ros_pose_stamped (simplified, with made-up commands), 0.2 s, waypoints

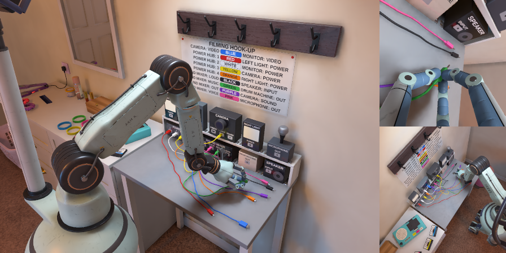R 531 -227 62, 63 -45 -63, -24 -89 38, 6, tips 0 -12 146, 6 3 144, -12 7 146. Base. Camera -289 -666 863, 65 56 -51, 64 -77 -4
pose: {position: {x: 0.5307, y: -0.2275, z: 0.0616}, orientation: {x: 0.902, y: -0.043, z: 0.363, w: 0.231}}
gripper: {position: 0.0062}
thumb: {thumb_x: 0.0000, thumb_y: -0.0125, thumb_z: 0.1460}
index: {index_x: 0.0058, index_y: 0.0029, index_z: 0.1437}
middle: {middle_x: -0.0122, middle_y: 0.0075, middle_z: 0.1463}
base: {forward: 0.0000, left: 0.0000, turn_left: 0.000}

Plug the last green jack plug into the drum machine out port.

pose: {position: {x: 0.5456, y: -0.2129, z: 0.0616}, orientation: {x: 0.901, y: 0.027, z: 0.383, w: 0.202}}
gripper: {position: 0.0000}
thumb: {thumb_x: 0.0000, thumb_y: -0.0075, thumb_z: 0.1440}
index: {index_x: 0.0048, index_y: 0.0029, index_z: 0.1437}
middle: {middle_x: -0.0072, middle_y: 0.0015, middle_z: 0.1433}
